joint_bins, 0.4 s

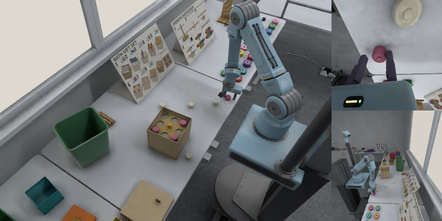R joints 25 47 -7 138 -45 -8 99, 348 -174 27, 0 0 -100, 98 18 0, 45. Torso joints 584. Base. Camera 101 884 1093, 34 -55 -76, -85 -53 1

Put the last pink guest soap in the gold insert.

128 128 128 128 128 128 128 19 128 128 128 128
